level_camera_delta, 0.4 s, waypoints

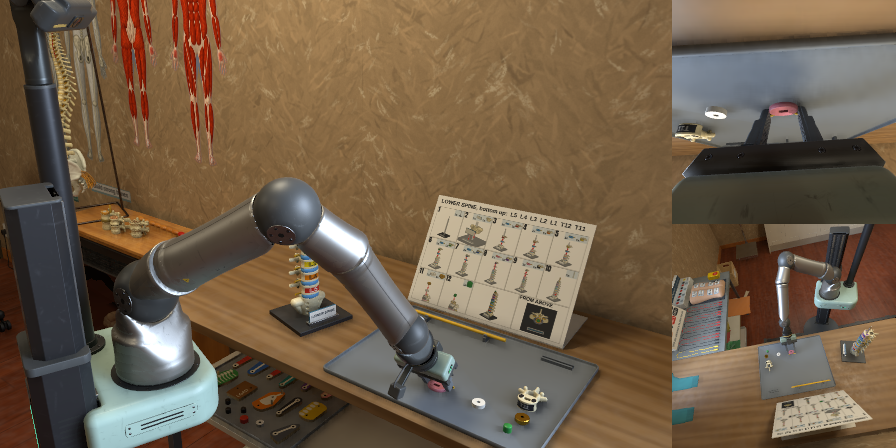R 206 733 1099, 36 79 50, -81 0 59, 39. Base. Camera 754, 0 33 94, 100 1 0

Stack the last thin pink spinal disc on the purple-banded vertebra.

R498470502500501500492 B500500500
